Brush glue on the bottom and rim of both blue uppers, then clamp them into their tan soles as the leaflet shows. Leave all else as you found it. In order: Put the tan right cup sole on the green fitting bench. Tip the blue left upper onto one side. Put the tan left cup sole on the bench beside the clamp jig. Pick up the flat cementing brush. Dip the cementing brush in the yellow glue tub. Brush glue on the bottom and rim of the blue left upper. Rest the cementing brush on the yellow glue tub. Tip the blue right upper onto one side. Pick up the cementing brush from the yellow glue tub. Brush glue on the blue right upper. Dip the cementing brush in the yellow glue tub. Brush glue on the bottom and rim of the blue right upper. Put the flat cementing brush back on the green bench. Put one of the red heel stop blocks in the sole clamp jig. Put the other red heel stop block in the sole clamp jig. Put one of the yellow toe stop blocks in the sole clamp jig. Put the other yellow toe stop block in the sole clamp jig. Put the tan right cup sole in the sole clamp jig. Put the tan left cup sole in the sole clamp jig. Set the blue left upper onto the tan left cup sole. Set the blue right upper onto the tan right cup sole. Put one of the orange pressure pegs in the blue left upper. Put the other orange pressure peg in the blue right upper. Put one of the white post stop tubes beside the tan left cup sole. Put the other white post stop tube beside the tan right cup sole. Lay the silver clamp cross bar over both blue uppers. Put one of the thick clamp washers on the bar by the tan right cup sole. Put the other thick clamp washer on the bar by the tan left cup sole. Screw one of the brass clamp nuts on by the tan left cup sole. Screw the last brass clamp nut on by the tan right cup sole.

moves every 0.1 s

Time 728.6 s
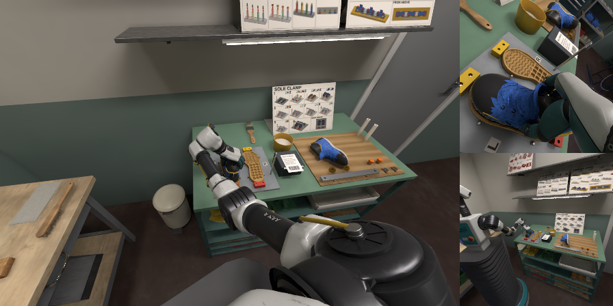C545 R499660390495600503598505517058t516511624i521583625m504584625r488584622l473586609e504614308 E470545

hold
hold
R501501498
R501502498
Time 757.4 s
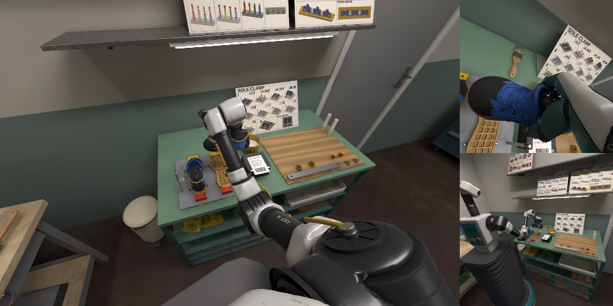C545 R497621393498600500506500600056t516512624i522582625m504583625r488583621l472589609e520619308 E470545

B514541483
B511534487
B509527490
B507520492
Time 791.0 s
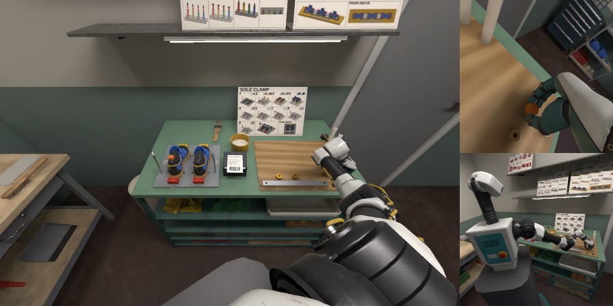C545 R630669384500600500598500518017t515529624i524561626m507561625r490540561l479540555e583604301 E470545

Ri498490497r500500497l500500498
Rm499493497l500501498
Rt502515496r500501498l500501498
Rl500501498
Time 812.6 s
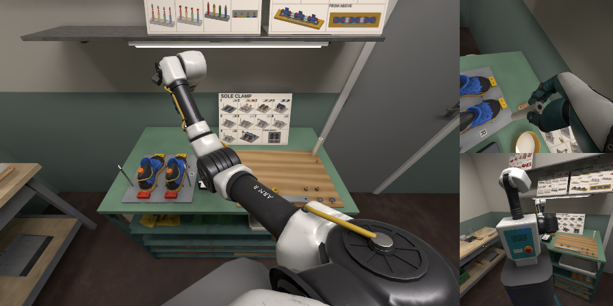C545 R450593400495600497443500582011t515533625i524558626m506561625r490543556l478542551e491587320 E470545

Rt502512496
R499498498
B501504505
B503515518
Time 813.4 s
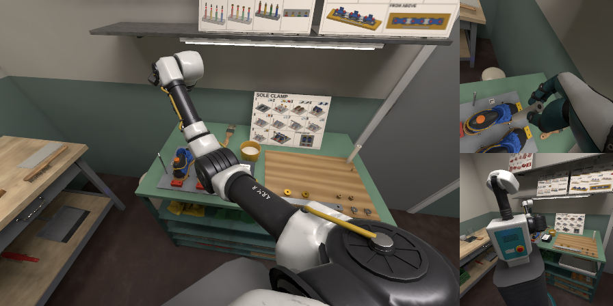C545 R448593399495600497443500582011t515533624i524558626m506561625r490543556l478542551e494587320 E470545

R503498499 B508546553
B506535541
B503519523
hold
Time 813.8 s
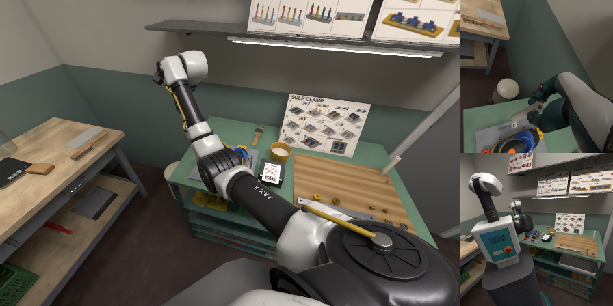C545 R452593400496600497443500582011t515533624i524558626m506561625r490543556l478542551e495588321 E470545

Rt501513496i498492497m500494498
Rt501512497i499493497m500495498
hold
hold
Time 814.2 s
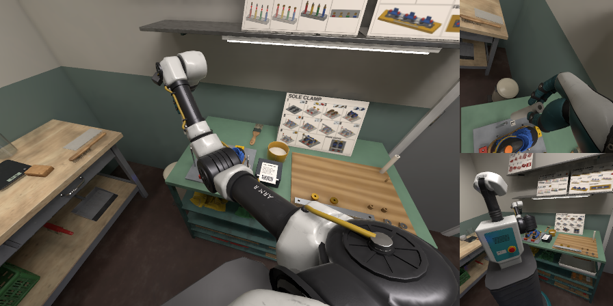C545 R450593400495600497443500582011t514533625i524557625m507561625r490543556l478542551e490587320 E470545

hold
hold
hold
hold
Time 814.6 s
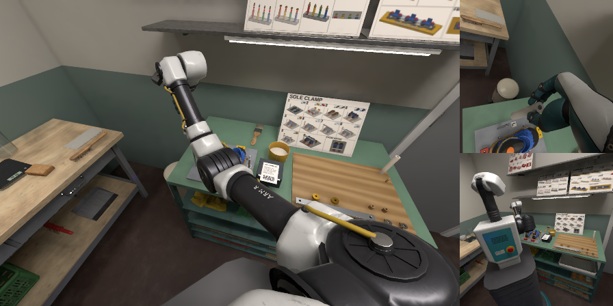C545 R450593400495600497443500582011t514533625i524557625m507561625r490543556l478542551e491587320 E470545

hold
R503501500
R505504501
R505508500
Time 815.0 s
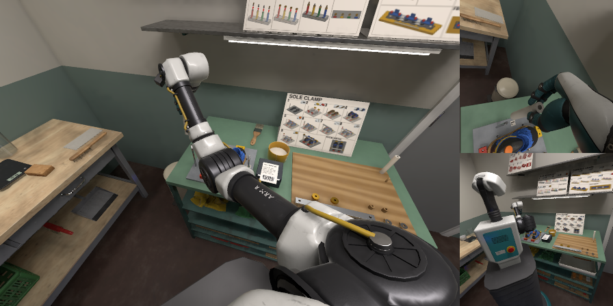C545 R452595401495600497443500582011t514533625i524557625m507561625r490543556l478542551e492588320 E470545

R502509499
R501506499
R500501499
hold
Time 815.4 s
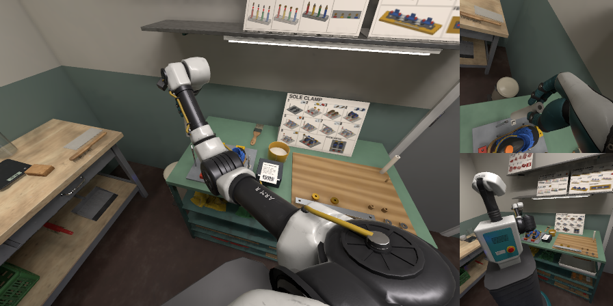C545 R452598401495600497443500582011t514533625i524557625m507561625r490543556l478542551e493590320 E470545

hold
hold
R499506496501500498500
R499515494502500497500
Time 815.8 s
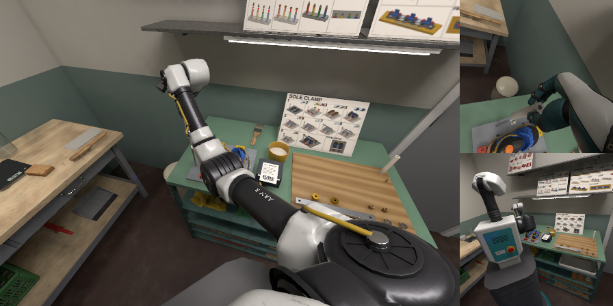C545 R452600401496600498443500582011t515533625i524557625m507561625r490543556l478542551e492590319 E470545

R498520493502500496500
R498519493501500496500
R498516495501500497500
R499512496501500498500t503512496i498494498m500494498
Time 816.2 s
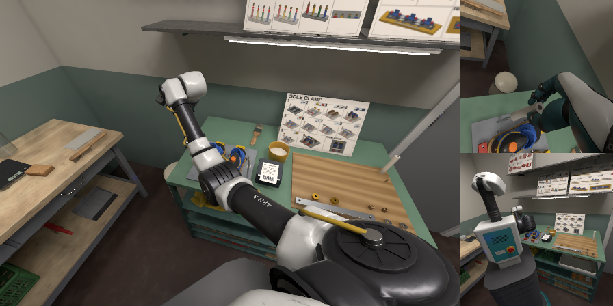C545 R452608399501600499443501582011t515533625i524557625m507561625r490543556l478542551e492595316 E470545

R500506497
R500501498
hold
hold
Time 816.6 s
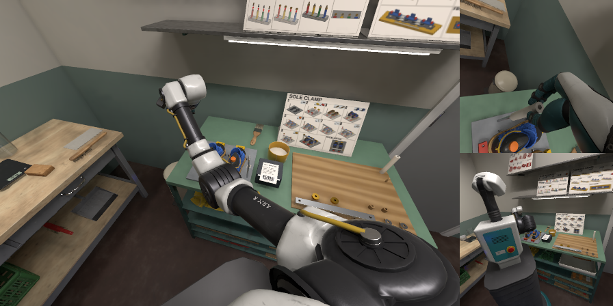C545 R452609399502600500443501582011t515533624i524558625m507561625r490543556l478542551e491597315 E470545

hold
R499499498
R499501498
R500503498
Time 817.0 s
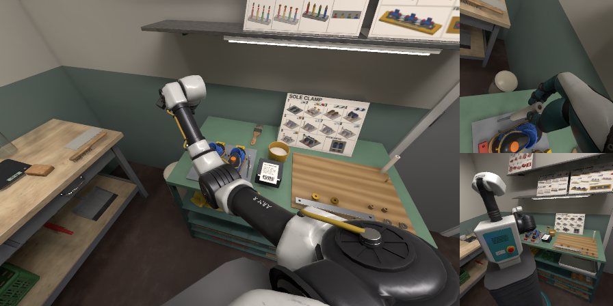C545 R452610399502600500443501582011t515533624i524558625m507561625r490543556l478542551e491597314 E470545

R500503499
R500503499
R500505498t501513496m499494497
R500498498t501515495i498492497m499493497
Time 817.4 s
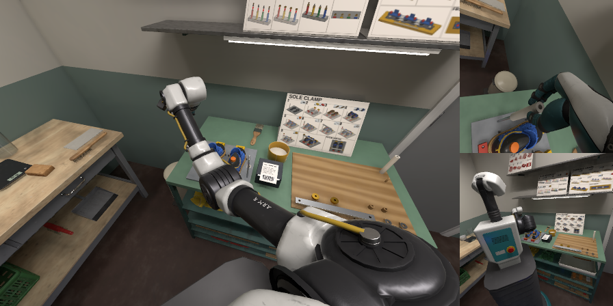C545 R452611399501600500443501582011t515533624i524558625m506560625r490543556l478542551e492598315 E470545

hold
hold
hold
hold
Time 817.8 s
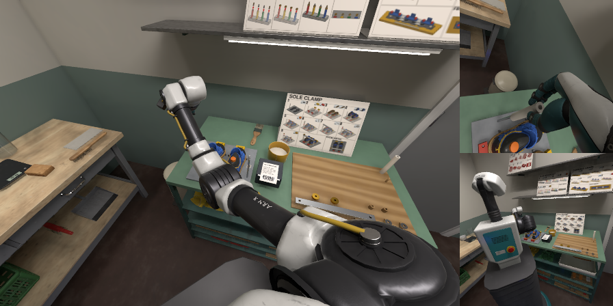C545 R452610399502600500443501582011t515534624i523558625m506561625r490543556l478542551e492597314 E470545

hold
R499490498t501512497i499494498m500495498
R499481498
R499476498
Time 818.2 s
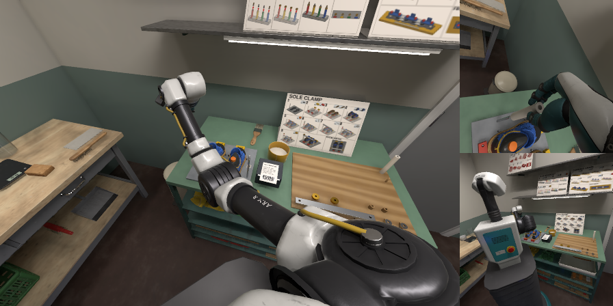C545 R452606399502600500443501582011t515533625i523558625m506561625r490543556l478542551e491596315 E470545

R499476497
R499477498
R499479498
R499487498
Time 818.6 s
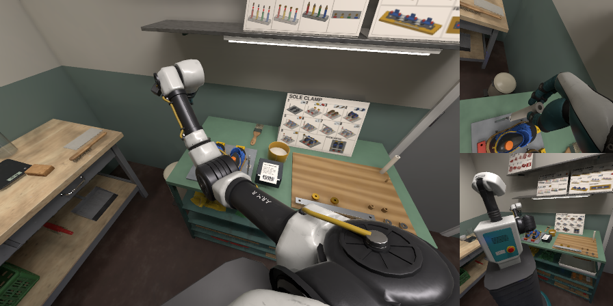C545 R451598399501600500443501582011t515533625i523558625m506561625r490543556l478542551e490591317 E470545

hold
R500498498
hold
hold
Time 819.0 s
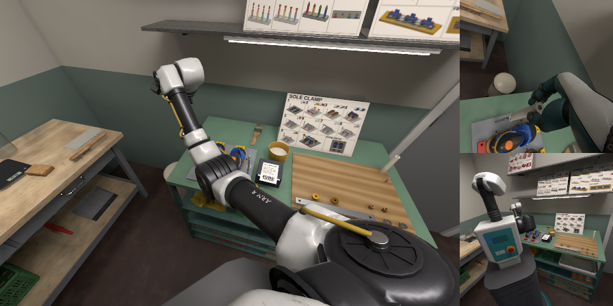C545 R451598398502600500443501582011t515533625i523558625m506561625r490543556l478542551e490591317 E470545

hold
hold
hold
hold
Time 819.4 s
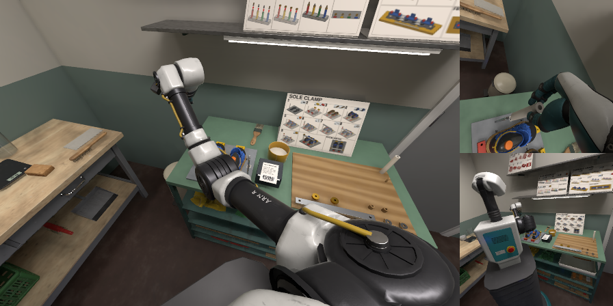C545 R451598398502600500443501582011t515533625i523558625m506561625r490543556l478542551e490591317 E470545

R500507499
R500515499500500501500
R500520499
R500519500
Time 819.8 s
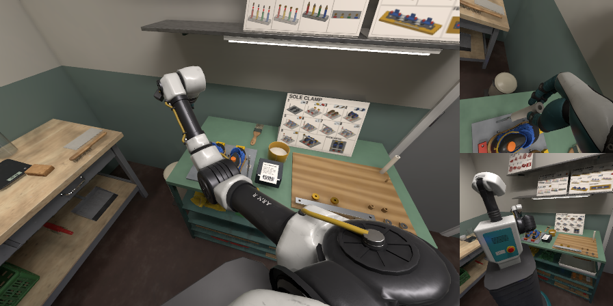C545 R452604399501600499443501582011t515533625i523558625m506561625r490543556l478542551e491594316 E470545

R500517499
R500512498
R500505498
Rt500512496
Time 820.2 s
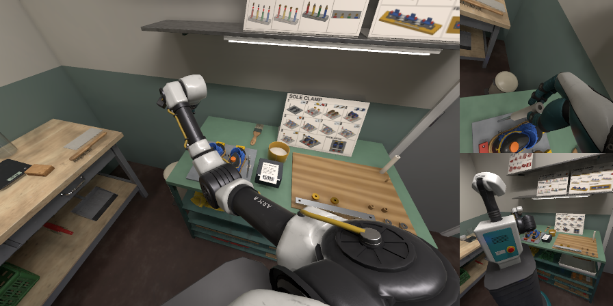C545 R452609399501600499443501582011t515533625i523558625m506561625r490543556l478542551e492597315 E470545

hold
hold
R499499498
R499501498
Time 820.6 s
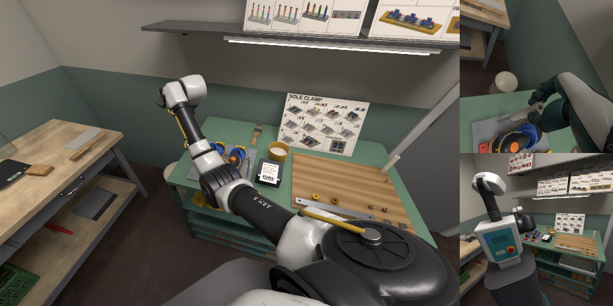C545 R452609399501600499443501582011t514533624i523558625m506561625r490543556l478542551e492597315 E470545

R499503498
R500504499
R500504499
R500504498
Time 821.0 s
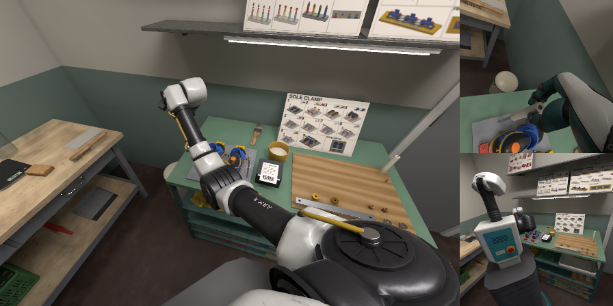C545 R452612399501600499443501582011t514533624i523558625m506561625r490543556l478542551e492598314 E470545

R500503498
R499503498
R499503498
R500504498
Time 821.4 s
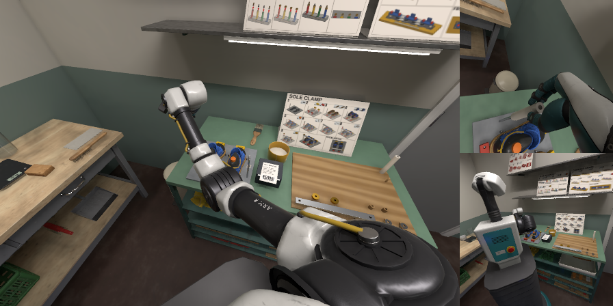C545 R452614399501600499443501582011t514533624i523558625m506561625r490543556l478542551e492599314 E470545

R500503499
R500503499
R500503498
R500504498
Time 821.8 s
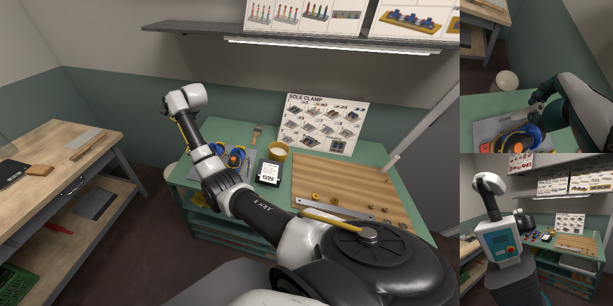C545 R452616399501600499443501582011t514533624i523558625m506561625r490543556l478542551e493600313 E470545

R499502498
R499502498t502512496m500493497
R500498499t502515495i499492497m500492496
R500498499500500500500
